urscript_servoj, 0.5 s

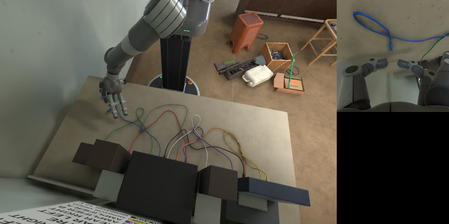R joints -12 72 -46 124 -17 -62 -1, 529 -282 66, 54 -22 -81, 53 84 12, 22, tips 0 -24 157, 30 125 157, 0 21 160, -30 122 159. Torso joints 897. Base. Camera 876 158 863, -42 -10 -90, -22 98 0
servoj([-0.2022, 1.2558, -0.8101, 2.1716, -0.2977, -1.0791, -0.0139])
rq_move(218)
set_thumb([0.000, -0.024, 0.157])
set_index([0.030, 0.125, 0.157])
set_middle([0.000, 0.021, 0.160])
set_ring([-0.030, 0.122, 0.159])
set_torso([0.897])
set_base([0.000, 0.000, 0.0000])

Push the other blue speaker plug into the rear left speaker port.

servoj([-0.1949, 1.2789, -0.8067, 2.1551, -0.2896, -1.0964, -0.0047])
rq_move(217)
set_thumb([0.000, -0.025, 0.158])
set_index([0.030, 0.125, 0.156])
set_ring([-0.030, 0.125, 0.156])
set_base([0.000, 0.000, -0.0004])
